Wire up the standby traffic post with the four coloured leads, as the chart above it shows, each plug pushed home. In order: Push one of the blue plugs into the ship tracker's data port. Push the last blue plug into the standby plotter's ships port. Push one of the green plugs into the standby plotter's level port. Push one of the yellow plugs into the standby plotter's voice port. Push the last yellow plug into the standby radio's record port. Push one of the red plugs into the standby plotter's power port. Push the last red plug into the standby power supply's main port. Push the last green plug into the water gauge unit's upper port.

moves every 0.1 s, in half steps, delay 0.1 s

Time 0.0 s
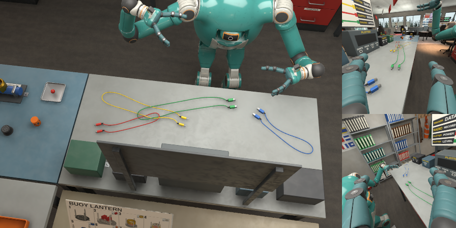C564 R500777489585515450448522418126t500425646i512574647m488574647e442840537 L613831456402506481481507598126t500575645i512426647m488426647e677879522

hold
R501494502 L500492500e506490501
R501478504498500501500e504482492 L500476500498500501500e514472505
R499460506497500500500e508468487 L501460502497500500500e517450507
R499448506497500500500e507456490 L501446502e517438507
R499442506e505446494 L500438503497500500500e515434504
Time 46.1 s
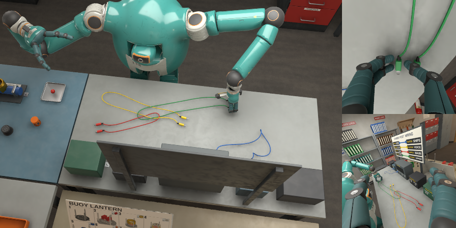C564 R385757446581515443441522422126t500425646i512574647m488574647e336820499 L571862438510599494491507599020t500519645i512482647m488482646e604765492

L500502500t500495500i500505500m500505500
L500504500
Li500505500
Lt500495500i500505500m500505500
Lt500496500i500505500m500505500
Lt500495500i500505500m500505500
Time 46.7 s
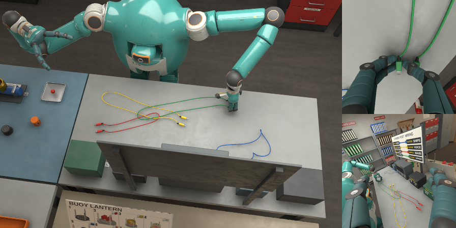C564 R385757446581515443441522422126t500425646i512574647m488574647e336820499 L571862439510599495491506599009t500514646i512488647m488487647e604765492

Lt500501500i500505500m500499500
Lt500497499i500502499m500503499
Lt500492496i500505497m500506497
L502498499t500485493i500509495m500512495
L500490497499500498500t500478489i500515492m500517492
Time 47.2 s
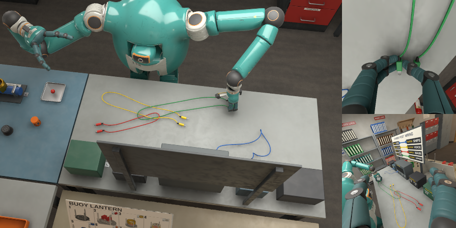C564 R385757446581515443441522422126t500425646i512574647m488574647e336820499 L571862439510599494491506599007t500514645i512490647m488488647e604765492

L494474495498504494500i500516492
L483464487499512488500
L470460475500526480500
L455464461501538470500
L445474451502546462500
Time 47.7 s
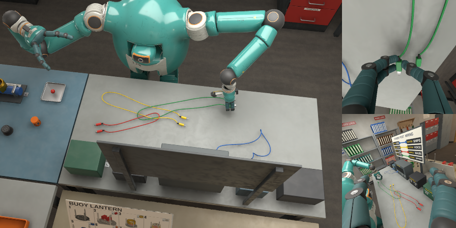C564 R385757446581515443441522422126t500425646i512574647m488574647e336820499 L565853433524597491510507599005t500512645i512490646m488489646e602764483

L438486448506552456500
L436492445510552456500e422508347
L435494444514550455500
L436494445520546453500
L436496445526544454500
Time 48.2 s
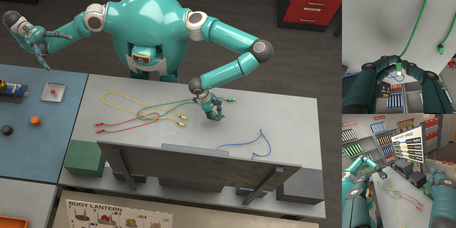C564 R385757445581515443441522422126t500425646i512574647m488574647e336820499 L550849419553583482550486585005t500512645i512491646m488489646e587766450

L436496445532542455500e374510408
L434496446534538455500e359492424
L436496445536536454500e345482439
L437496444538534453500e342490456
L436496442540532454500e351508472
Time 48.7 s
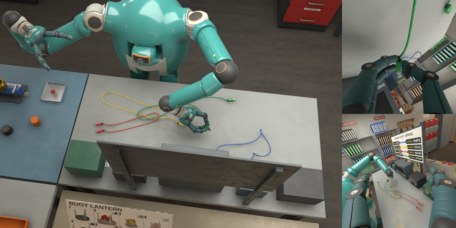C564 R385757445581515443441522422126t500425646i512574647m488574647e336820499 L531847402580556481558433547005t500512645i512490646m488489646e541766424

L435496444540528454500e365530484
L439508446542524452500e379556493
L441518446542522455500
L449524453536518461500
L459530460530512466500
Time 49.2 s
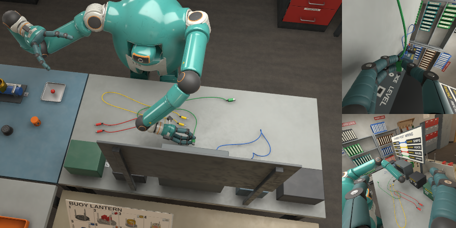C564 R385757446581515443441522422126t500425646i512574647m488574647e336820499 L516848388594529480531405508005t500512645i512490646m488489646e513777422

L471526467521508478500
L482518471513506488500
L492510479505504494500
L496508488
L500504493
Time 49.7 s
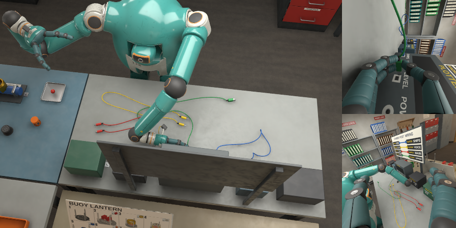C564 R385757446581515443441522422126t500425646i512574647m488574647e336820499 L510853381596517478516401493005t500512645i512490646m488489646e500793425

L500500497
hold
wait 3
L500500500502500499500
hold
hold
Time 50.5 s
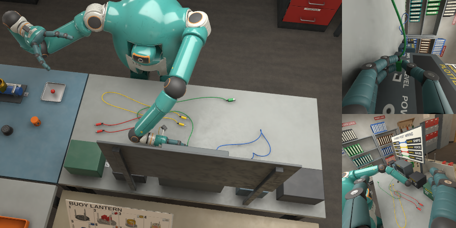C564 R385757446581515443441522422126t500425646i512574647m488574647e336820499 L510853380596517478515401492005t500512645i512490646m488489646e499793425

hold
L499502498
L498504497501498502500
L498504494503498500500
L497504492
L497504492503500500500
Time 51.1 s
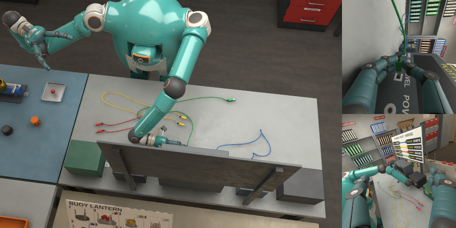C564 R385757446581515443441522422126t500425646i512574647m488574647e336820499 L510854379596517479516402491005t500512645i512490646m488489646e499795426

L499502491
L499502491
L499502491
L499500491
L499498491500502500500
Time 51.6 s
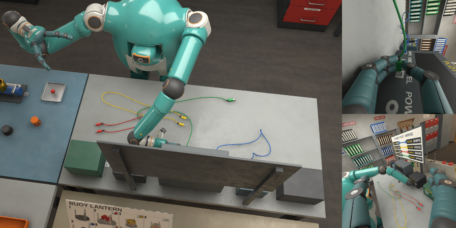C564 R385757446581515443441522422126t500425646i512574647m488574647e336820499 L510854377596518480516402490005t500512645i512490646m488489646e498797426

L497500490500506500500
L498500487497506500500
L497500485497506500500
L497500485498506501500
L497498482498508501500
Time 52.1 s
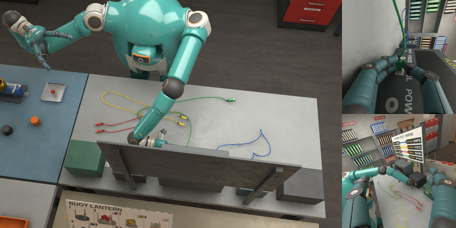C564 R385757446581515443441522422126t500425646i512574647m488574647e336820499 L509854376596517477515402490005t500512644i512490646m488489646e497798427

L498498480498508501500
L496500478498508501500
L496500478
L497500482498506501500
hold
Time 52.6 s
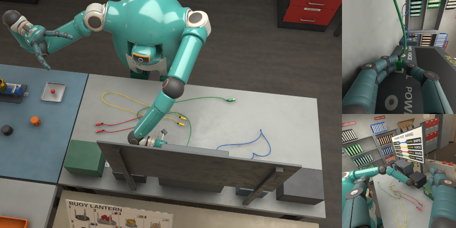C564 R385756446581515443441521422126t500425646i512574647m488574647e336820499 L509854374595517473515402490005t500512644i512491645m488489647e498797426

hold
L499500488
L499500496i500515493
L500500497t500486494i500510496m500512495
L499500498t500497498i500500499m500502498
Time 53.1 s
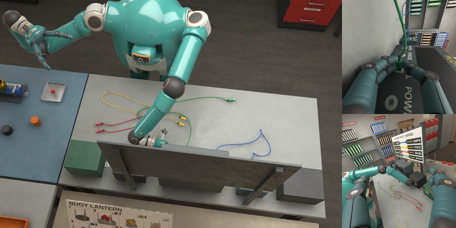C564 R385757446581515443441522422126t500425646i512574647m488574647e336820499 L509854374594518472515402490005t500512644i512491645m488489647e498795426

L499500498t500505501i500493501m500495500
Lt500506501i500493501m500495500
Lt500506501i500493501m500495500
L500500500t500503501m500497500
L495500504t500501500i500499500
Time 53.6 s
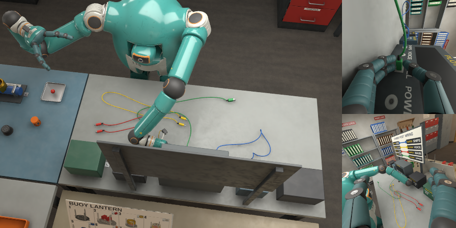C564 R385757446581515443441522422126t500425646i512574647m488574647e336820499 L509854374594518471515402490017t500518646i512483646m488484646e499795426

L487500507t500499500m500498500
L482492513500500503500e487486502
L481484521496500508500t500501500i500499500m500496500
L491476531492498523500t500501500m500498500
L502476538488496541500
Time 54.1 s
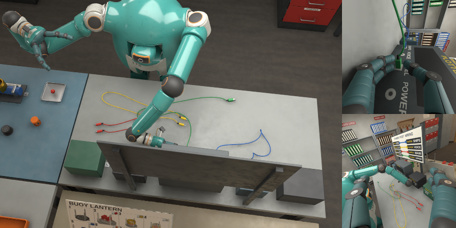C564 R385757446581515443441522422126t500425646i512574647m488574647e336820499 L505852378593522470521402492019t500518646i512483646m488482646e499787425

L508476539484494556500m500501500
L511480536482492564500
L512484533483488569500e614420497
L512488533484486571500
L512492533486482569500
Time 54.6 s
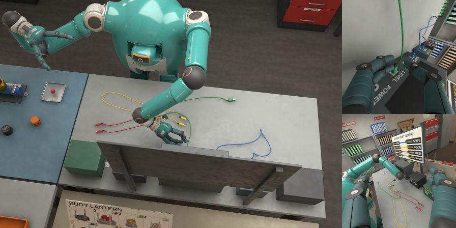C564 R385757446581515443441522422126t500425646i512574647m488574647e336820499 L507848387573560469565425508020t500519646i512482647m488482646e521768422

L512492531490480569500
L512494531495478568500
L514494529496478567500e634490549
L515494528498478566500e627498559
L513496528502478560500e614508563
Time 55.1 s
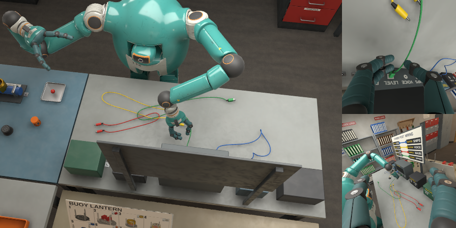C564 R385757446581515443441522422126t500425646i512574647m488574647e336820499 L509847396522593471595487530020t500519646i512482647m488482646e565760434

L511498522503484545500e582510552
L507498513501490529500
L504500505501494514500
hold
L500500500
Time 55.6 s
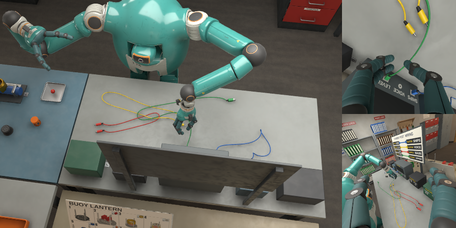C564 R385757446581515443441522422126t500425646i512574647m488574647e336820499 L511846400495596472590516541020t500519646i512482647m488482646e578762443

hold
hold
Lt500508503i500492503m500492503
Lt500526505i500474505m500474505
Lt500542503i500458503m500456503
Lt500547498i500457499m500453498
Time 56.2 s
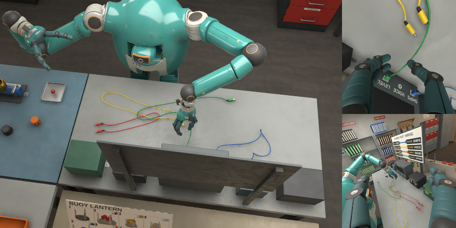C564 R385757446581515443441522422126t500425646i512574647m488574647e336820499 L511846400495596473590516541063t500541651i512460652m488460652e578762443

Lt500533495i500466495m500466495
Lt500519495
hold
Lt500503499
Lt500496500i500503500m500503500
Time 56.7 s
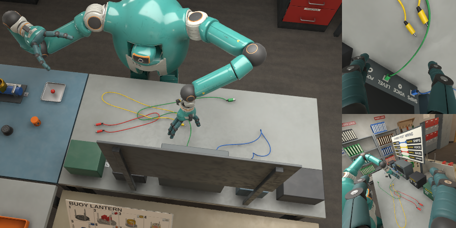C564 R385757446581515443441522422126t500425646i512574647m488574647e336820499 L511846400495596473590516541126t500575646i512427647m488427647e578762443

L500504503503496500500t500488500i500511500m500511500
L497506507507490503500i500511500m500511500
L494508512511482502500t500490499i500510499m500510499
L493512517514474502500t500493499i500510499m500510499
L492516520517468503500t500494500i500510500m500511500
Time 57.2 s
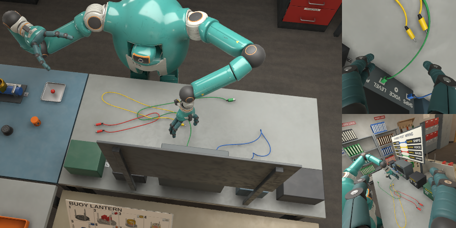C564 R385757446581515443441522422126t500425646i512574647m488574647e336820499 L510848403497598480583514553102t500560646i512441647m488441647e576762441

L494516522518466502500t500495500i500511500m500512500
L492516520518464502500t500494500i500512499m500512499
L492516520517464500500t500493500i500511496m500512495
L492518523518466497500t500492500i500512491m500512490
L492518523518466497500t500491500i500513485m500513485e479504485
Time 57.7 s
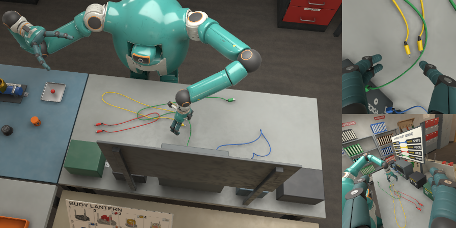C564 R385757446581515443441522422126t500425646i512574647m488574647e336820499 L508852409500600494563504577078t500552646i512457645m488458644e572764438

L491518521518464497500t500491496i500512487m500511488
L492516520516466496500t500491493i500510492m500510493
L494518519514472495500t500491489i500510497m500510498
L495518514509476496500t500488487i500511500m500511500
L497518510506486498500t500489490i500505500m500505500
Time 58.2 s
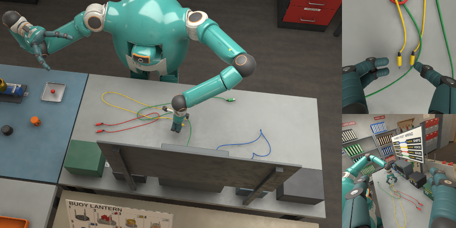C564 R385757446581515443441522422126t500425646i512574647m488574647e336820499 L506858415504599510535489593042t500536635i512476631m488477631e567767433

L498516504504494499500t500491494i500505500m500505500
L498512501t500494498i500503500
L500508500t500495500
Lt500492500
Lt500495499i500502499m500502499
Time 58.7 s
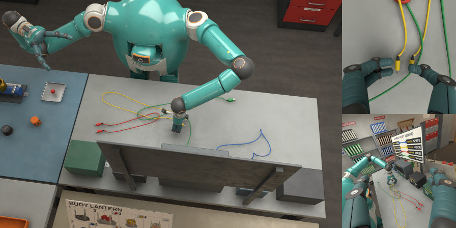C564 R385757446581515443441522422126t500425646i512574647m488574647e336820499 L506860416504599513532487594027t500526629i512481631m488481631e566769432

Lt500497500i500501500m500501500
Lt500498499i500503499m500503499
Lt500494497i500506497m500506497
Lt500499500i500501500m500501500
Lt500499501i500498501m500498501
hold
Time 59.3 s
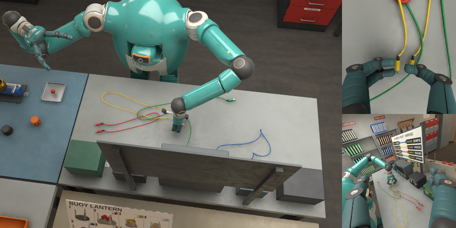C564 R385757446581515443441522422126t500425646i512574647m488574647e336820499 L506860416504599512532487594015t500518627i512486629m488486629e566769432

hold
L500502500
L503506500m500499500
L503510500497502500500
L503510500
